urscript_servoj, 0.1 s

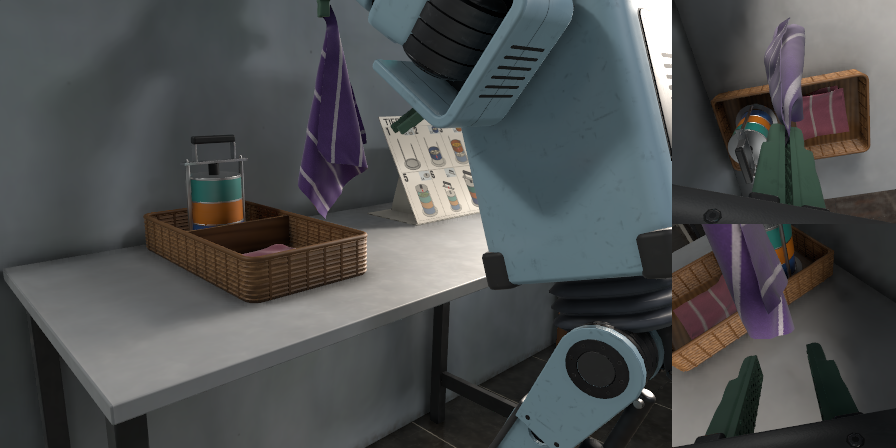R joints 122 62 -109 132 73 -27 19, 440 -113 249, 41 70 -58, 87 -49 1, 36. L joints 144 9 -95 60 120 -108 -61, 501 56 481, 0 0 -100, -90 43 0, 2. Torso joints 469. Base. Camera -365 800 304, 73 -65 -22, -67 -74 0
servoj([2.1278, 1.0768, -1.9075, 2.3029, 1.2827, -0.4785, 0.3367]) # right
rq_move(171) # right
servoj([2.5079, 0.1557, -1.6510, 1.0463, 2.1022, -1.8870, -1.0693]) # left
rq_move(251) # left
set_torso([0.469])
set_base([0.000, 0.000, 0.0000])

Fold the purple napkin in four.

servoj([2.1277, 1.0768, -1.9072, 2.3033, 1.2820, -0.4788, 0.3377]) # right
servoj([2.4991, 0.1590, -1.6268, 1.0525, 2.0862, -1.8982, -1.1716]) # left
rq_move(255) # left
